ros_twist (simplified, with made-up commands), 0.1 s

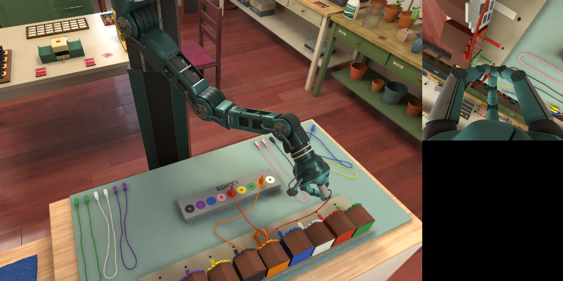R 474 568 966, 8 46 -89, -94 -25 -21, 4, tips 0 -14 152, 3 2 150, -12 7 152. Base. Camera 1017 253 1708, -72 -2 -70, -2 100 0

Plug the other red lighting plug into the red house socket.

twist: {linear: {x: 0.000, y: -0.007, z: -0.114}, angular: {x: 0.18, y: -0.10, z: -0.02}}
gripper: {position: 0.000}
thumb: {thumb_x: 0.000, thumb_y: 0.000, thumb_z: 0.000}
index: {index_x: 0.000, index_y: 0.000, index_z: 0.000}
middle: {middle_x: 0.000, middle_y: 0.000, middle_z: 0.000}
cmd_vel: {linear: {x: 0.000, y: 0.000}, angular: {z: 0.00}}
